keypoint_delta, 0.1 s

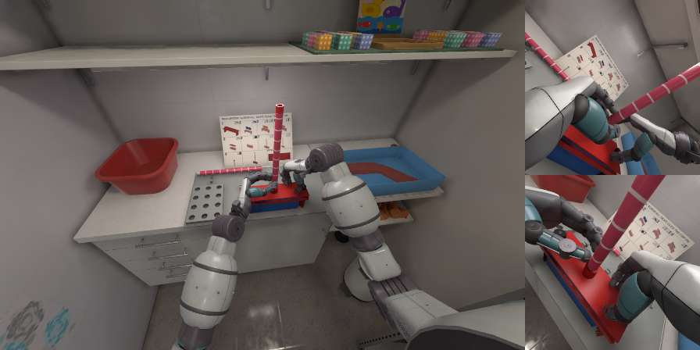R 131 561 552, 0 100 0, -52 1 85, 42, tips 21 27 153, 30 89 154, 6 90 154. L 36 497 516, 90 1 44, 44 0 -90, 27, tips 22 -37 152, 30 -83 154, 6 -85 154. Base. Head -8 42. Camera 1551, 0 67 74, 100 0 0

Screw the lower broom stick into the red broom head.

R500515501497500504502501497t501503500i500500501m500499500 L514501513502500494499501503t500504501i499499500m500502500 B500500500
